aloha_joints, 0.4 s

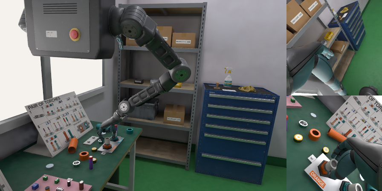R joints 45 41 -117 104 49 -18 -28, 186 -65 64, 3 2 -100, -26 97 1, 39, tips 15 19 125, 24 73 125, 6 74 125, -10 40 66. L joints 62 -5 -6 74 19 -101 -18, 680 99 589, 0 1 -100, -82 58 0, 96, tips 15 12 123, 21 -106 124, 4 -106 125, -13 -107 122. Torso joints 556. Base. Camera -742 -505 563, 94 24 -22, 26 -97 4
[1.082, -0.084, -0.113, 1.283, 0.338, -1.759, -0.307, 1.00, 0.015, 0.012, 0.123, 0.021, -0.106, 0.124, 0.004, -0.106, 0.125, -0.013, -0.107, 0.122, 0.794, 0.708, -2.047, 1.815, 0.863, -0.310, -0.487, 0.41, 0.015, 0.019, 0.125, 0.024, 0.073, 0.125, 0.006, 0.074, 0.125, -0.010, 0.040, 0.066, 0.556, 0.000, 0.000, 0.000]

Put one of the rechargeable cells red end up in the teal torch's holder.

[1.084, -0.084, -0.112, 1.281, 0.338, -1.758, -0.307, 1.00, 0.015, 0.012, 0.123, 0.021, -0.106, 0.124, 0.004, -0.106, 0.125, -0.013, -0.107, 0.122, 0.848, 0.721, -2.056, 1.863, 0.901, -0.335, -0.493, 0.41, 0.015, 0.020, 0.125, 0.024, 0.074, 0.125, 0.006, 0.075, 0.125, -0.010, 0.040, 0.066, 0.556, 0.000, 0.000, 0.000]
